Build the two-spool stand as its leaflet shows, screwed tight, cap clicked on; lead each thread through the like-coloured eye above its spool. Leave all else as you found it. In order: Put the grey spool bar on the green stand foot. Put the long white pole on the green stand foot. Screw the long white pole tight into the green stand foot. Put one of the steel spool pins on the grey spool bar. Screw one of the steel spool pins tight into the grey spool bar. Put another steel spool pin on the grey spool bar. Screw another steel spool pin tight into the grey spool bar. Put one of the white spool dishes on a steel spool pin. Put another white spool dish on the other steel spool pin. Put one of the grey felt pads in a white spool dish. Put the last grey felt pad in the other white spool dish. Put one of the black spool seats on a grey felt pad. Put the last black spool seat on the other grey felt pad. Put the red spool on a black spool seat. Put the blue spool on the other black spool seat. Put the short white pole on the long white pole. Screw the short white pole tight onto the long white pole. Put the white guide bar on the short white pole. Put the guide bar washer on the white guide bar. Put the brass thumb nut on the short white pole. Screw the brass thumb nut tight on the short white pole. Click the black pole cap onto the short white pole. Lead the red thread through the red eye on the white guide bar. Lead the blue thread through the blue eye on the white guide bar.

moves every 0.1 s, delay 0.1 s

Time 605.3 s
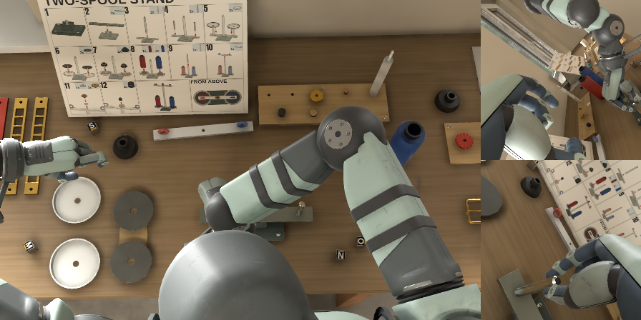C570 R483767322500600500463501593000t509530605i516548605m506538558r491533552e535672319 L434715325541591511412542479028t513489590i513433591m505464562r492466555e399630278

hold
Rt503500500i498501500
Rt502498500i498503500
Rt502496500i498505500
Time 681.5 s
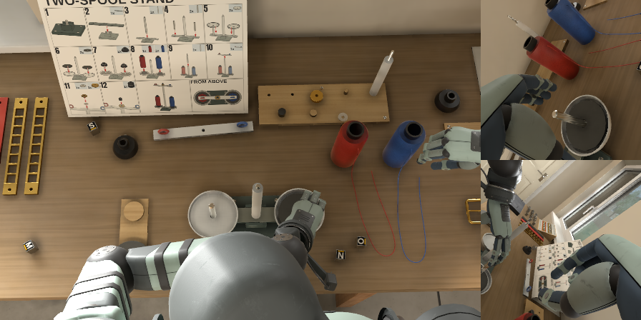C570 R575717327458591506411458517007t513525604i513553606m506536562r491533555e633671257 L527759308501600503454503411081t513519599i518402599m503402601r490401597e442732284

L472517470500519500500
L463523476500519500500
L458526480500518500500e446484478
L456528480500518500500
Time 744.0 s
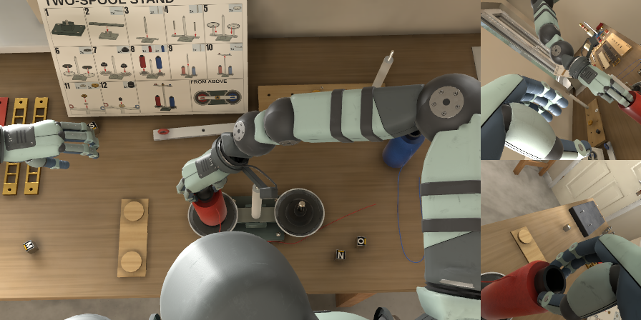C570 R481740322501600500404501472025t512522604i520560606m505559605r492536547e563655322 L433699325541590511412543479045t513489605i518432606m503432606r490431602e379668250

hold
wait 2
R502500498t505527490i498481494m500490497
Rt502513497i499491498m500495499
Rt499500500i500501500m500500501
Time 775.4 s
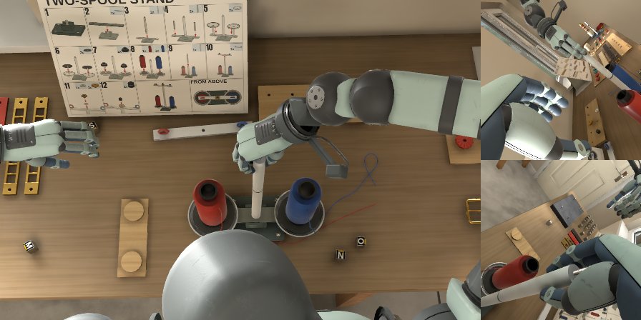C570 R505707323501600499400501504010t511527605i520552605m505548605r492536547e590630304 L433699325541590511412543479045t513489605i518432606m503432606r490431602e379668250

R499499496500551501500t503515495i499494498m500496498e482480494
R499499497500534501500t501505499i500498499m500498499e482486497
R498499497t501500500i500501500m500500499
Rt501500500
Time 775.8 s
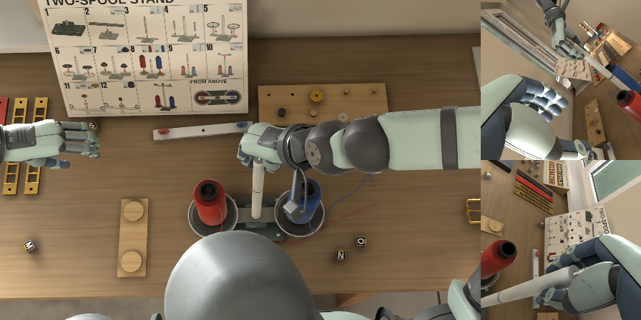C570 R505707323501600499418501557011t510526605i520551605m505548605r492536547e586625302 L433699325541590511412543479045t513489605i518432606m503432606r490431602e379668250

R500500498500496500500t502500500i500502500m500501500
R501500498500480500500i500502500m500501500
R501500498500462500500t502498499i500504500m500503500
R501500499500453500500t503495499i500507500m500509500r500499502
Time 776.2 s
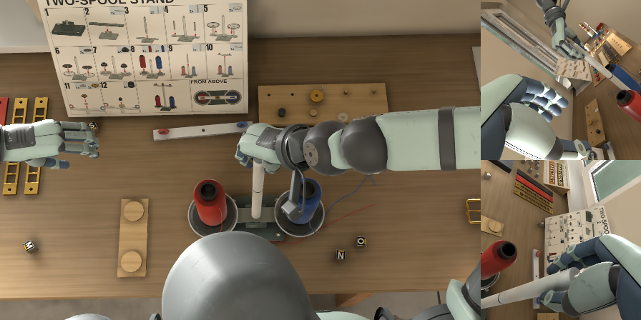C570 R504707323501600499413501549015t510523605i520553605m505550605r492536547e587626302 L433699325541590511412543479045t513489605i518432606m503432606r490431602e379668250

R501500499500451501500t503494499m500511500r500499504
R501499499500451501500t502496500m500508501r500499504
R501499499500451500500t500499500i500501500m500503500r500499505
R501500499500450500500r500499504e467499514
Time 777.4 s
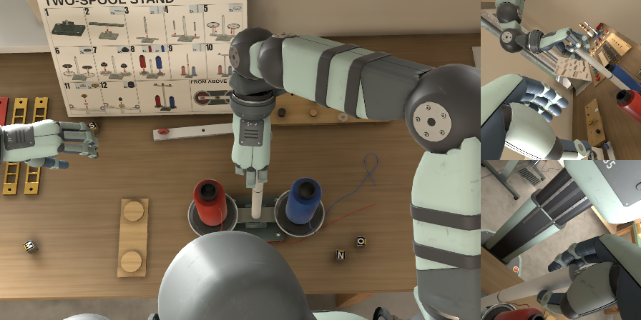C570 R504707323501600499495499400019t513523604i520555605m505556605r492534555e550624306 L432699324541590511412543479045t513489605i518432606m503432606r490431602e379668250

R503500500500500500500t500499500i500496500m500496500
Ri500496500m500496500
Ri499500500m500496500
Rt501506499i499498499m500499499
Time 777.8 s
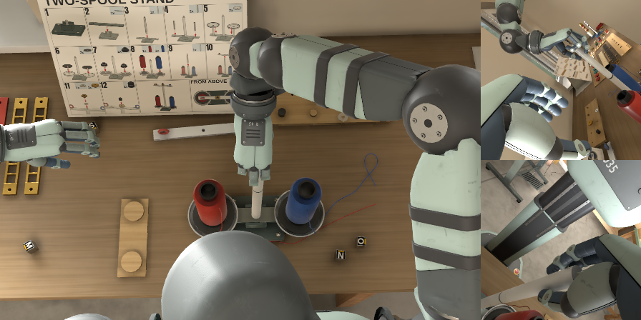C570 R505707323501600499495499400016t512523604i521552605m505552605r492534555e550624306 L433699325541590511412543479045t513489605i518432606m503432606r490431602e379668250

Rt501513497i499495498m500497498r500500498
Rt502518494i499492497m500495497
Rt501516495r500500497
Ri498491497m500494497
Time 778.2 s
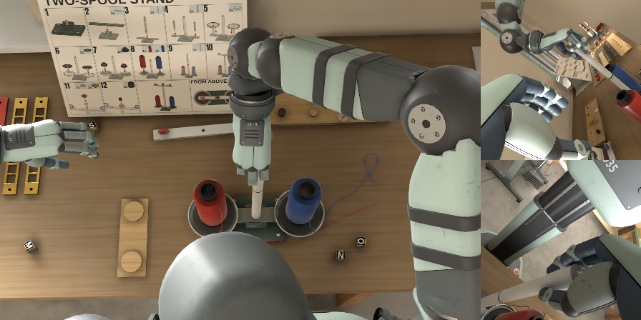C570 R504708323501600499495499400012t513527604i520552605m505550604r492534554e550624306 L433699325541590511412543479045t513489605i518432606m503432606r490431602e379668250

R502500499r500500498
Rm500494498r500500498
Rr500500498
hold
Rt501510497i499493498m500497499r500500498
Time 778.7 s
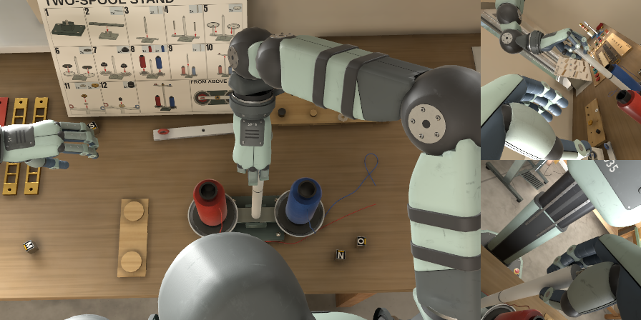C570 R504708323501600499495499400012t512527604i520552605m505550604r492534550e550624307 L433699325541590511412543479045t513489605i518432606m503432606r490431602e379668250

R502500500500510500500r500501498
R502500500500529500500t502512496i499492498m500495498
R502500499500544500500t502513496r500501498
R502499499500549500500t502515495i499491497m500494497e561518508
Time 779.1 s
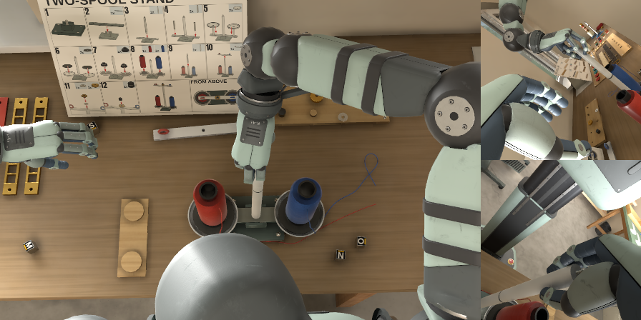C570 R504708323501600499469499405012t512527604i520552605m505550604r492535548e557625308 L433699325541590511412543479045t513489605i518432606m503432606r490431602e379668250

R502499499500549500500t503515495r500501499
R501499499500549500500i498491497
R501499499500549500500
R501499499500549500500
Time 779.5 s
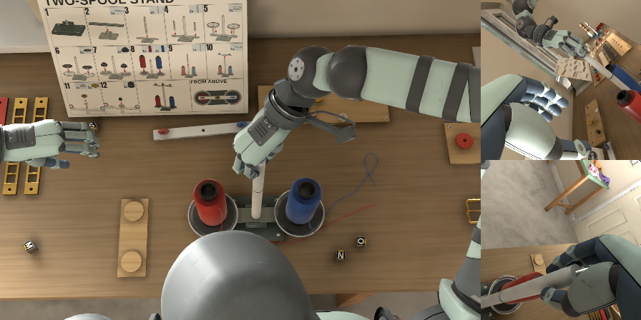C570 R505708323501600499410500457011t511527604i520552605m505551604r492536547e585633308 L433699325541590511412543479045t513489605i518432606m503432606r490431602e379668250

R501499499500549500500
R501499499500549500500e514497490
R500499499500549500500
R500499499500549500500
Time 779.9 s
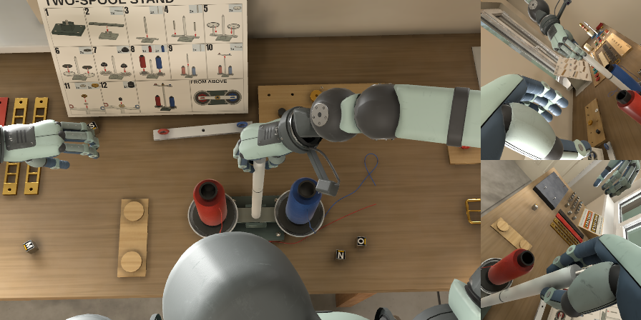C570 R505708323501600498404502527011t512527604i520552605m505550604r492536547e591631304 L433699325541590510412543479045t513489605i518432606m503432606r490431602e379668250

R500498499501539500500t502507498i499495499m500497499
R499498499501520501500t500501500i500501500m500501500
R500498499500506501500t500499500
Ri500502500
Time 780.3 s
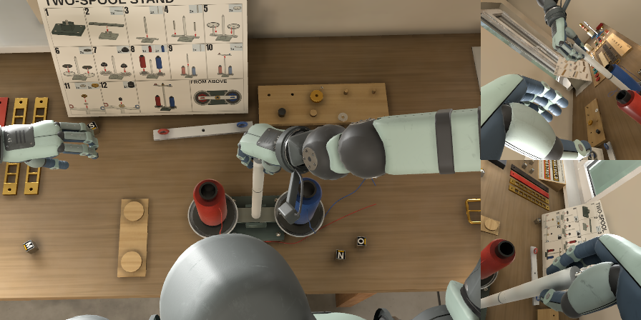C570 R505708323500600499420501559015t510524604i520552605m505551604r492536547e586625302 L433699325541590511412543479045t513489605i518432606m503432606r490431602e379668250

R501499499500488500500t501501499i500502500m500501500
R500499499500469500500t501500500i500502500m500502500
R501500500500456500500t501496500i500505500m500505500e517523508
R502500500500452500500t501495500i500505500m500506500r500499504
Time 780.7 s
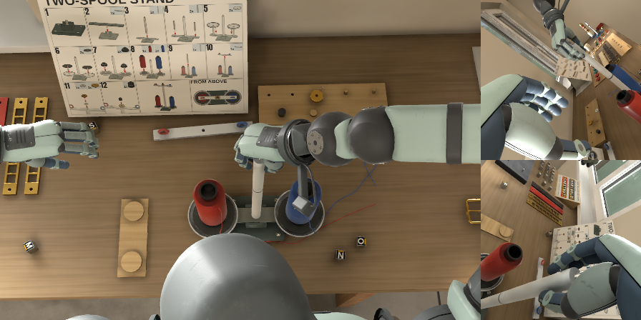C570 R504707323501600499406501534018t511523604i520554605m505553604r492536547e589628303 L433699324541590511412543479045t513489605i518432606m503432606r490431602e379668250

R501500500500451500500t501495500m500505501r500498505
R501500499500450500500t501498500i500502500m500503501r500498506
R500500498500451501500i500501500m500502501r500499505
R500500498500451501500
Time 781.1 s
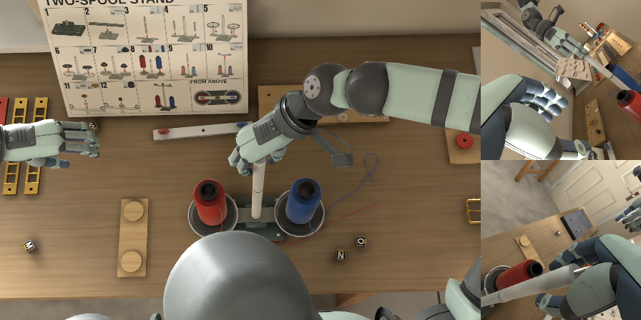C570 R505708323501600499407501464027t512519604i520559605m505558605r492534553e587633307 L433699325541590511412543479045t513489605i518432606m503432606r490431602e379668250

R501500498500451500500m500501500
R502499498500451500500
R501499498500451500500t500503500i500497500m500496500
R501500498500451500500t500505500i500495500m500495500
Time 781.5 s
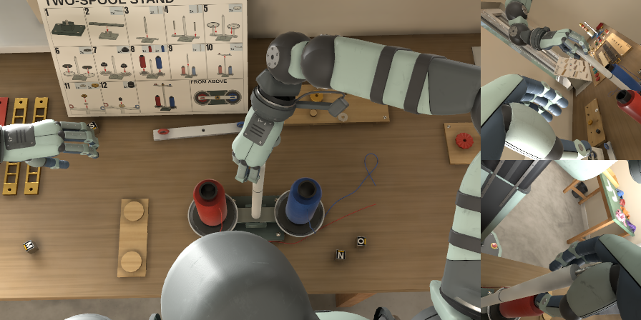C570 R505707323500600499453499412027t513519604i520559605m505559605r492534555e569628310 L433699325541590511412543479045t513489605i518432606m503432606r490431602e379668250

R501500498500462500500m500495500
R502499498500481500500t500504500i500495500m500495500
R503500499t500503500i500495500m500495500
Rt500503500i500495500m500495500
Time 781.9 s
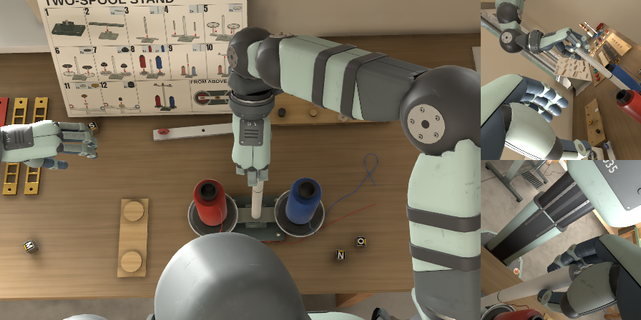C570 R504707323501600499495499400017t513524604i520554605m505553605r492534555e550624306 L432699324541590511412543479045t513489605i518432606m503432606r490431602e379668250

R502500500500500500500t500504500i500500499
Rt500503499i499498499m500497499
Rt501509497i499494498m500494497r500500499
Rt501514495i498490497m499491495r500500497
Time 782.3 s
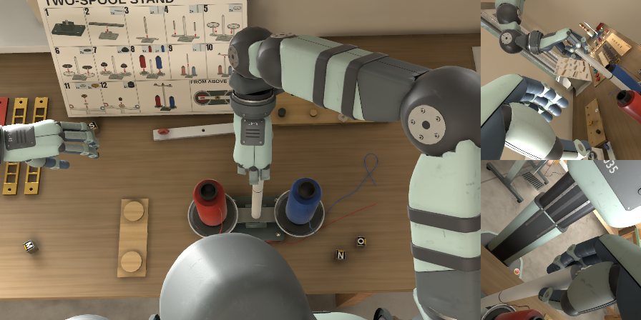C570 R504707323501600499496499400014t513526604i520553605m505552606r492534555e550624306 L433699325541590511412543479045t513489605i518432606m503432606r490431602e379668250

Rt501515495
R502499499500511500500
R501499499500530500500r500500498
R502499499501544500500t502512496i499492497m500494497r500500498e557517513
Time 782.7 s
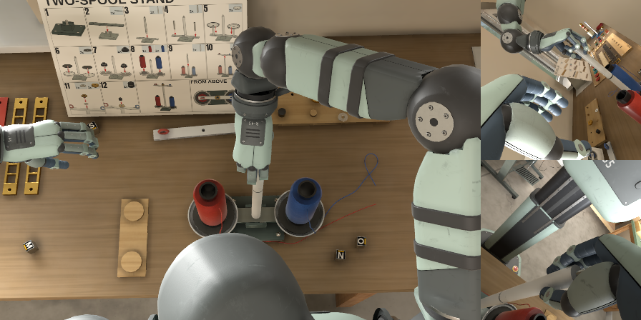C570 R504708323501600499476499403011t512527604i520552605m504550605r492534552e557625308 L433699325541590511412543479045t513489605i518432606m503432606r490431602e379668250

R502499500501549500500t501510497i499493498m501495498r500500498
R502499499500549500500t501509497i499494498r500500498
R501499499500549500500t501510497i498493498m500494498r500500498
R501499499500550500500t502512496i498492497m500492497r500501498
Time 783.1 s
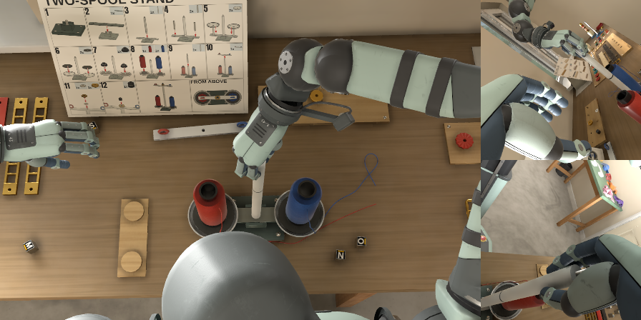C570 R505708323501600499424500435012t512527604i520552605m505551605r492534550e576631310 L433699325541590511412543479045t513489605i518432606m503432606r490431602e379668250

R501499499500549501500t502514495i498491497
R501498499500549501500r500501499
R500498499500549500500r500501499
R500499499500549500500e500489493
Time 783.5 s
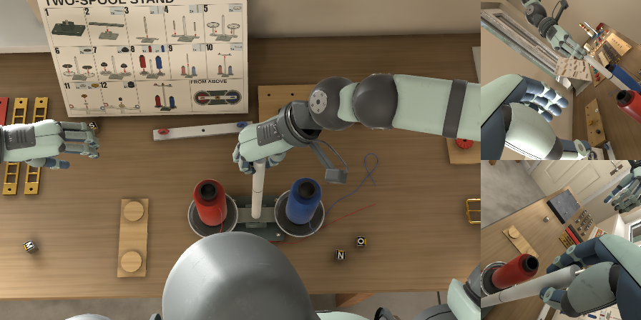C570 R505708323501600499400501501012t512527604i520552605m506551605r492535548e591634306 L433699325541590511412543479045t513489605i518432606m503432606r490431602e379668250

R500498499500549500500
R500498499500539500500t501508498i499496499m500496498
R500498499501521501500t500501500i500501500m500501500
Rt501500500
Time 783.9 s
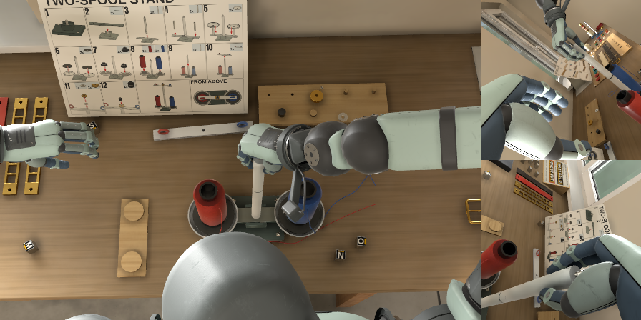C570 R505708323501600499419502558013t512526604i520551605m506550605r492535547e587627303 L433699325541590511412543479045t513489605i518432606m503432606r490431602e379668250

R501499499500500500500t501500500i500502500
R501500500499488500500m500501500
R501500499500469500500t500500499i500502500m500502500e519520505
R501500499500456500500t500496499i500505500m500505500r500499501
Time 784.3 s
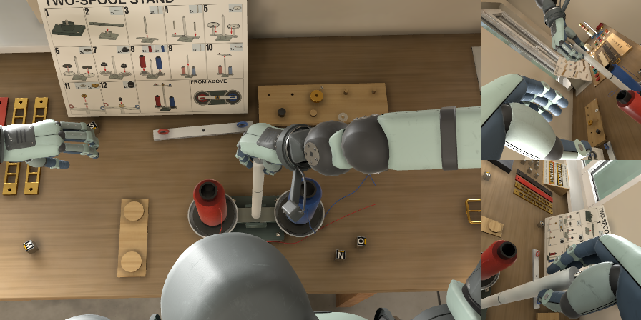C570 R505708323501600499413501550016t512524605i520553605m506552605r492535547e587627303 L433699325541590511412543479045t513489605i518432606m503432606r490431602e379668250

R502500500500451500500t500494499i500506500m500507500r500499504
R501500500500451500500t500494500r500499505
R500500499500451501500t500498501r500499505e483506513
R500500498500451501500r500500504
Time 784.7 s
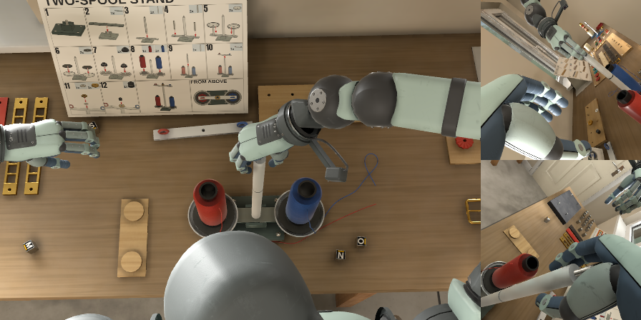C570 R505708323501600499402501482028t512518604i520559605m506559605r492534551e590633306 L433699325541590511412543479045t513489605i518432606m503432606r490431602e379668250

R501500498500451500500r500500503
R501499498500451500500
R501499498500451500500
R502500498500451500500t500504500i500497500m500496500r500500501
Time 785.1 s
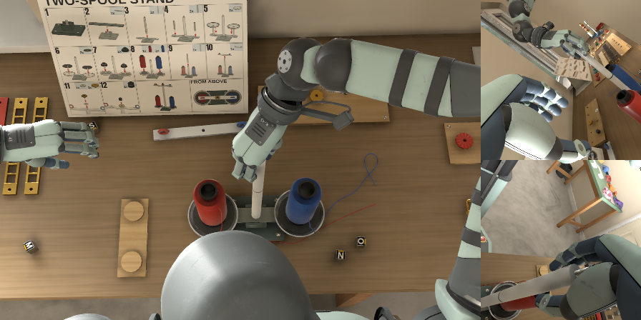C570 R504708323501600499438499422028t512519605i520559605m506559605r492534555e575631310 L433699325541590511412543479045t513489605i518432606m503432606r490431602e379668250

R501500498500451500500t500506500i500496500m500495500
R501500498500461500500i500496500m500495500
Rt500505500i500496500m500495500
R503500499500496500500t500505500i500496500m500495500
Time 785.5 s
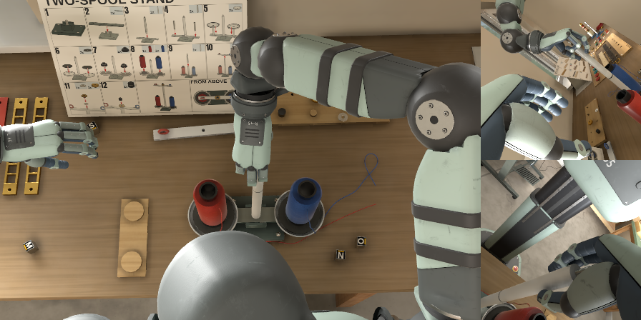C570 R504708323501600499494499400018t513524605i520555605m506554605r492534556e552625307 L432699325541590511412543479045t513489605i518432606m503432606r490431602e379668250

R504500500500499500500t500505500i500496500m500495500
Rt500500499i500495500
R501500499t501506498i499498499m499496498r500500499
Rt502512496i499495498m499493496r500500497
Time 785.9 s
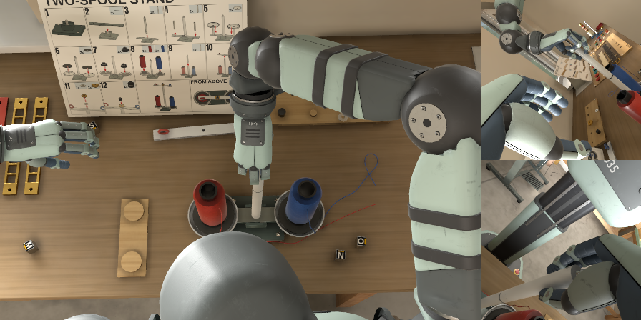C570 R505708323501600499495499400014t512526605i520553606m506552606r492534556e550624307 L433699325541590511412543479045t513489605i518432606m503432606r490431602e379668250

Rt502518494i498493497m499491495
Rm500492496
R501499499500511501500r500500498
R501499499501530500500r500500498
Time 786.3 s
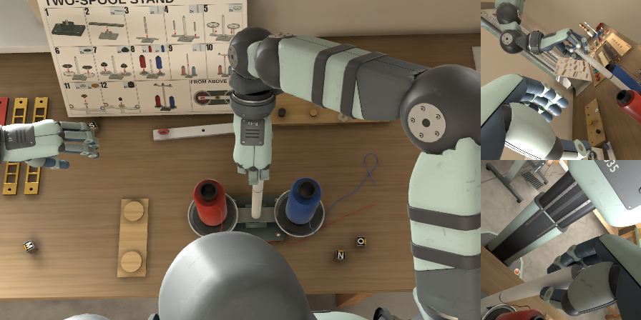C570 R504708323501600499494499400012t512528604i520553605m505551605r492534553e550624307 L433699325541590511412543479045t513489605i518432606m503432606r490431602e379668250

R502499499500544500500r500500498e558517512
R502499499500549500500t501511497i499495499m499494498r500500498
R502498499500550500500r500500498
R501498499500549500500t502512496i499494498m500493497r500500498
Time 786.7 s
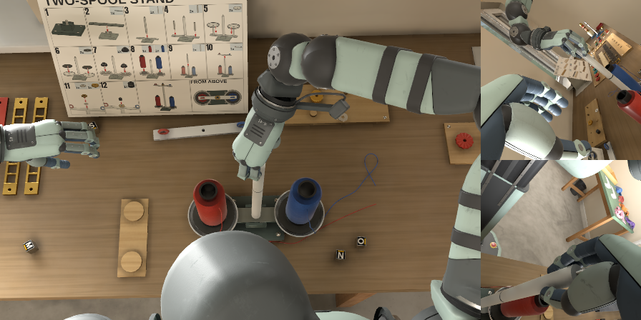C570 R505708323501600499430500429012t512528604i520553605m505551605r492534550e576631310 L433699325541590511412543479045t513489605i518432606m503432606r490431602e379668250

R500499499500549500500t502514495i499492497m500492496r500501498e543513493
R500499499500549500500t502515495i499491497m500491496
R501498499500549500500t502516494i499492497
R500498499501549500500i499493498r500501499
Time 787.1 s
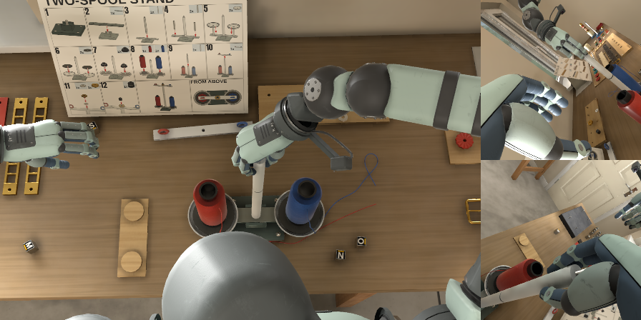C570 R505708323501600498401501484012t512527604i520552605m505551605r492535548e589635308 L433699325541590511412543479045t513489605i518432606m503432606r490431602e379668250

R500498499501549500500
R500498499500549501500e487483495
R500498499500539501500t501508498i499496499m500496499
R499498499501520501500t500500501i500500499m501500500
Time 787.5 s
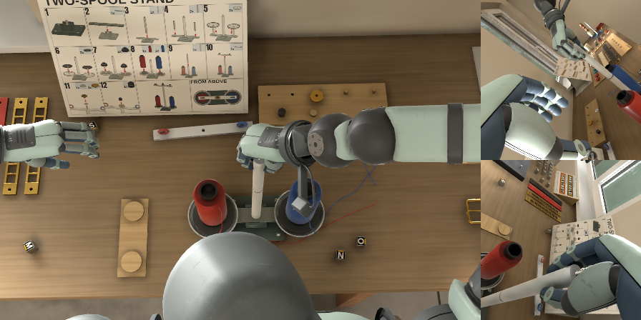C570 R505708323501600498414502551012t512527604i520552605m505551605r492536547e590630304 L433699325541590511412543479045t513489605i518432606m503432606r490431602e379668250

Rt500499500i500501500m500501500
Rr500499501
R501499500499489500500t501501499i500502501m499502500
R501500500500470499500t501501499i500502500m500502500
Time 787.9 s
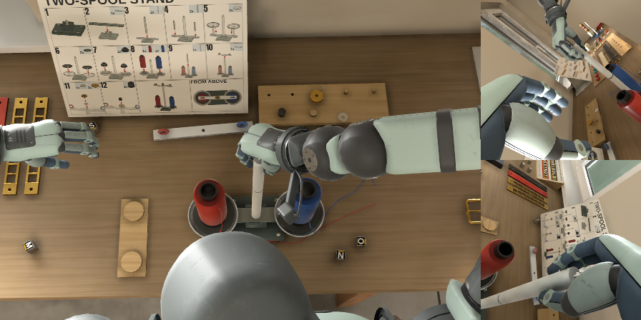C570 R505708323500600499419501559016t511524605i520553605m505552605r492535548e586627303 L433699325541590511412543479045t513489605i518432606m503432606r490431602e379668250

R502500500500456500500t501497499i500505500m500505500
R502500500500451501500t501495500i500506500m500507500r500499503e508519508
R501500500500451500500i500504500r500499505
R501500499500451500500
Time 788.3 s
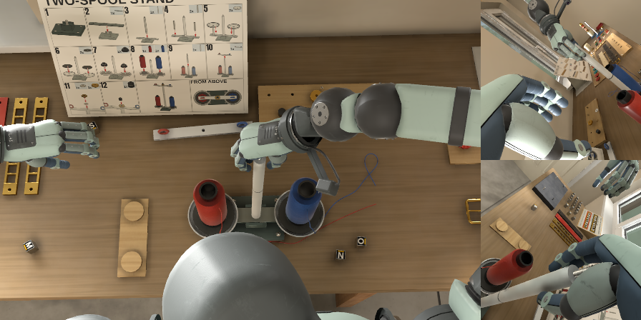C570 R505708323501600499400501491026t512520604i520559605m505558605r492534551e591634306 L433699325541590511412543479045t513489605i518432606m503432606r490431602e379668250

R500499498500451500500t500499500r500500504
R500500497500450500500r500500503
R501500498500450500500
R502500498500451501500
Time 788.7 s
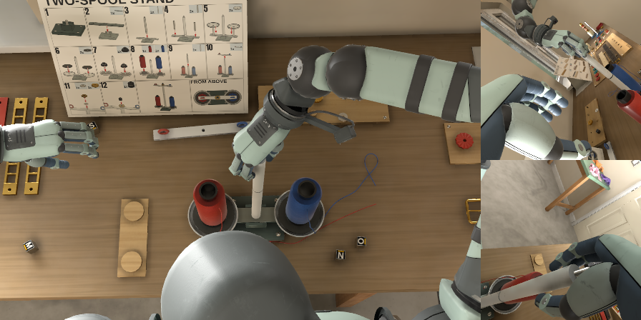C570 R504708323501600499425500434028t513519604i520559605m505560605r492534555e581632310 L433699325541590511412543479045t513489605i518432606m503432606r490431602e379668250

R501499498500451501500t500504500i500497500m500496500
R501500498500451500500t500505500i500496500m500495500
R501500498500462499500i500496500m500495500
R501499498500482500500t500504500i500496500m500495500
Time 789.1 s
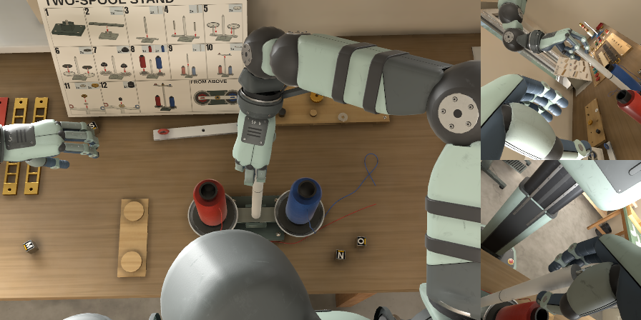C570 R504708323501600499490499401020t513523604i520555605m505555605r492534555e552625307 L433699325541590511412543479045t513489605i518432606m503432606r490431602e379668250

Rt500504500i500496500m500495500
R504500500500500500500t500504500i500496500m500495500
R503500500500499500500t500502500i500501500m500495500
R501500499t500503499i499498499m500498498
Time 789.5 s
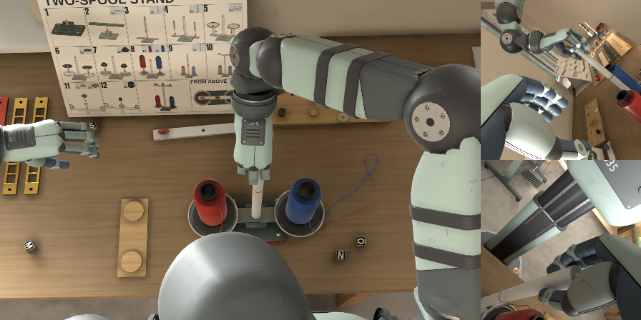C570 R505707323500600499494499400014t512526605i520553605m505552606r492534555e551624307 L433699325541590511412543479045t513489605i518432606m503432606r490431602e379668250

Rt501509497i499495498m500494497r500500498
Rt502515495i499491498m500492496
Rt501513496i499493498m500493497r500500497
R502499499500511500500i499493498m500493497
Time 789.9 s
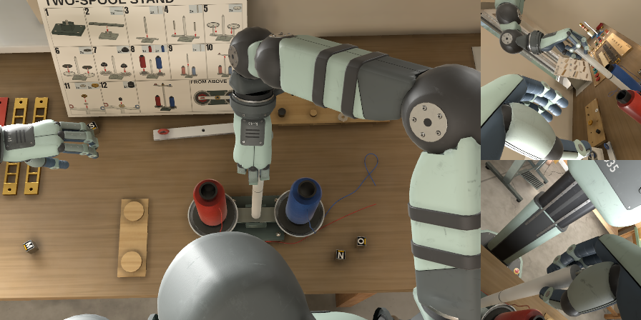C570 R504708323501600499495499400012t513527604i520552605m505551605r492534554e550624307 L433699325541590511412543479045t513489605i518432606m503432606r490431602e379668250

R502499499500530500500t502514495i498492497m500492496r500500498e539513512
R502499499500544500500t502513496i499494498m500493497r500500498
R502499500500549500500t501510497i499495499m499495498r500500498
R502499499500549500500t502511497m499494498r500500498
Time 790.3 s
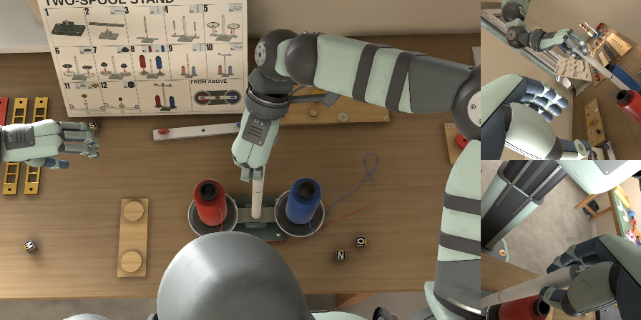C570 R505708323501600499451499413012t512527604i520552605m506551605r492534551e565628310 L433699325541590511412543479045t513489605i518432606m503432606r490431602e379668250

R501499499500549500500t502512496i498493498m499493497r500500498
R501499499500549500500t502514495i498492497m500492496r500500498e543514492
R501499499500549500500t502515495i498491497r500501498
R501499499500549500500
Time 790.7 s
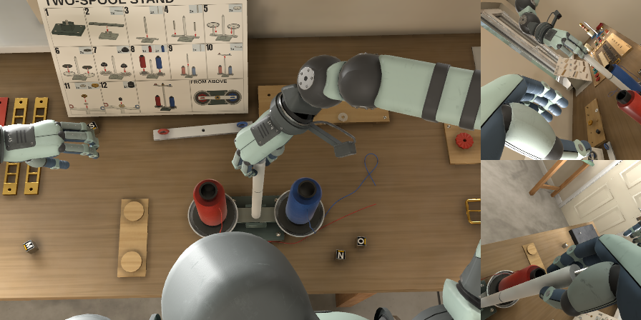C570 R505708323501600499403501475011t513527604i520552605m505550605r492534548e589636308 L433699325541590511412543479045t513489605i518432606m503432606r490431602e379668250

R500498499500549500500m500493497
R500498499500549500500e500489493
R500498499501549500500r500501499
R500498499501539501500t501508498i499496499m500496499r500501500
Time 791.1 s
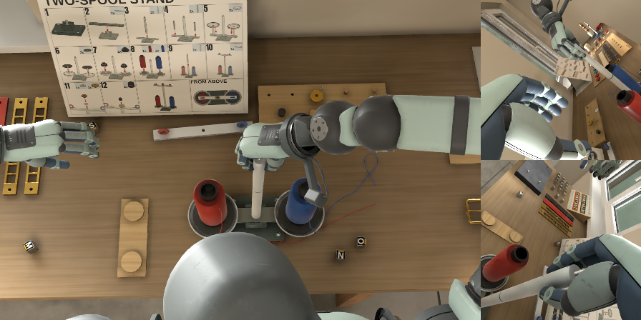C570 R505708323501600498407502536011t513527604i520552605m505550605r492535548e592633305 L433699325541590511412543479045t513489605i518432606m503432606r490431602e379668250

R499498499501520501500t500501500i500501500m500500499r500499500
R499499499500506500500t500500499m500501500r500499501
Rt501500500
R501500500500489500500i500502500m500502500
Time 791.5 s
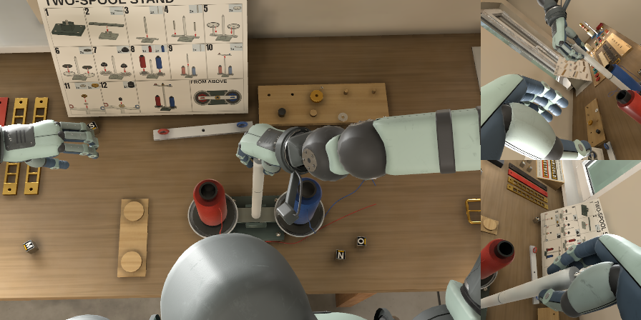C570 R505708323501600499420501560015t512524604i520553605m505551605r492534548e586627304 L433699325541590511412543479045t513489605i518432606m503432606r490431602e379668250

R501500499500469500500t501500500i500502500
R502500499500456500500t501497499i500505500m500506500e520524506
R502500500500451501500t500495499i500505500m500507500r500499503
R501500500499450501500r500499505
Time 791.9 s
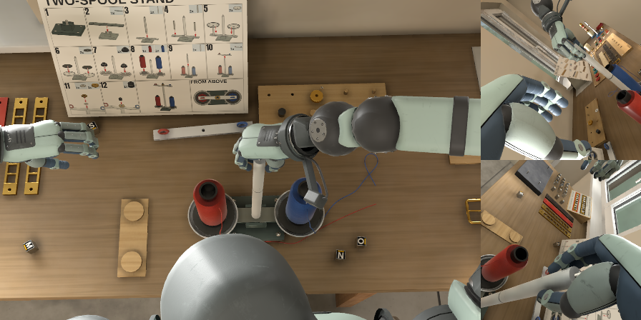C570 R505708323501600499402501518020t513523604i520556605m505555605r492535548e592633305 L433699324541590511412543479045t513489605i518432606m503432606r490431602e379668250

R500500499500451500500t500497500
R500500498500451500500r500500504
R501499498500451500500r500500503
R501499498500451500500
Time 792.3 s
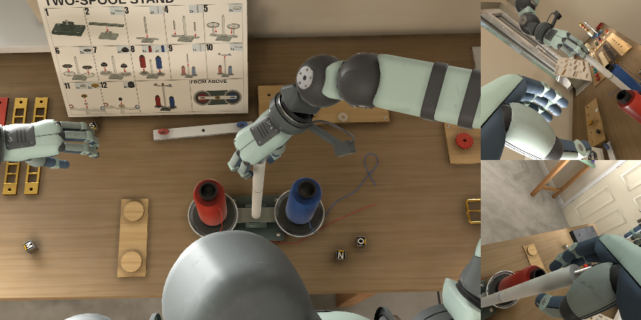C570 R505708323501600499414500449028t513519604i520559605m505559605r492534554e585635309 L433699325541590511412543479045t513489605i518432606m503432606r490431602e379668250

R501500498500451500500
R501500499500451500500t500503500i500497500m500497500
R501500498500451501500t500504500i500496500m500496500
R501500498500462500500i500496500
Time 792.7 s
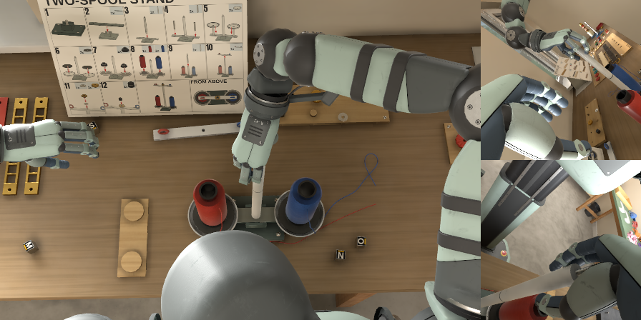C570 R504708323501600499469499405025t513520604i520558605m505558605r492533555e563628310 L433699325541590511412543479045t513489605i518432606m503432606r490431602e379668250

R502499498500482500500t500503500i500496500m500496500
Rt500503500i500496500m500496500
R504500499500499500500t500503500i500496500m500496500
Rt500503500i500495500m500496500
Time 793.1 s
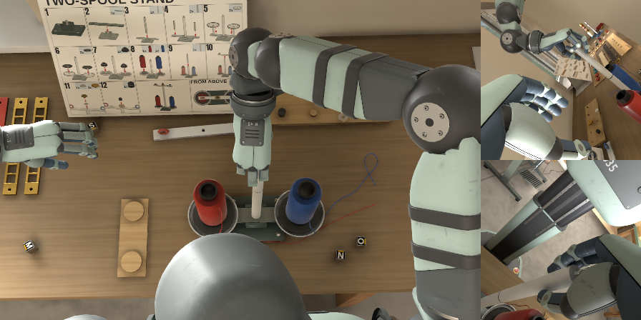C570 R505708323501600499494499400017t513524604i520553605m505553605r492533555e551625307 L433699325541590511412543479045t513489605i518432606m503432606r490431602e379668250

R500500499t500503500i500501500m500501500
Rt500503500
Rt500502499i500497499m500498499
Rt500507498i499492498m500494498r500501499
